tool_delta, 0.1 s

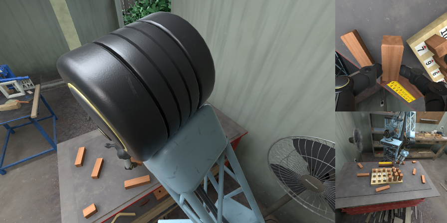R -164 690 425, 17 98 10, 13 -12 98, 26, tips 0 -27 176, 30 102 172, 0 23 178, -30 103 172. Base. Camera 822, 0 65 76, 100 0 0

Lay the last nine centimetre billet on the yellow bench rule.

R471512505512507558485t500514495i500501499m500477491r500501500 B500500500
